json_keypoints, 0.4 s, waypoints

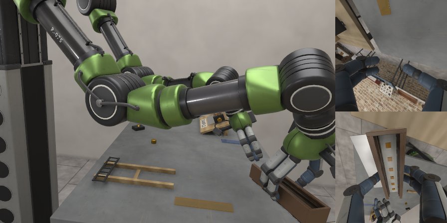R 695 -360 151, -12 22 -97, -92 -38 3, 38, tips 0 -26 145, 12 29 146, -12 28 146. L 693 -170 117, 40 -53 -74, 32 84 -43, 46, tips 0 32 130, 12 -31 130, -12 -31 130. Base. Camera 490 -808 408, -8 96 -27, 99 10 7
{"right": {"points": [709.4, -386.1, 267.3, 721.2, -349.0, 150.2, 668.1, -371.1, 151.9], "thumb": [0.0, -26.1, 144.8], "index": [11.5, 28.5, 145.9], "middle": [-11.5, 28.5, 145.9]}, "left": {"points": [644.9, -105.9, 206.5, 704.0, -142.1, 103.2, 682.9, -197.4, 131.4], "thumb": [0.0, 32.0, 129.6], "index": [11.5, -30.6, 130.4], "middle": [-11.5, -30.7, 130.4]}, "base": [0.0, 0.0, 0.000]}

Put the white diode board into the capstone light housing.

{"right": {"points": [702.9, -428.9, 277.4, 709.4, -395.5, 160.3, 669.4, -410.7, 161.6], "thumb": [0.0, 3.4, 132.1], "index": [11.5, 3.9, 138.1], "middle": [-11.5, 6.1, 138.8]}, "left": {"points": [615.8, -128.3, 201.9, 695.5, -179.2, 121.0, 701.4, -214.7, 175.7], "thumb": [0.0, 31.8, 129.6], "index": [11.5, -30.7, 130.4], "middle": [-11.5, -30.9, 130.4]}, "base": [-0.1, -0.1, 0.000]}
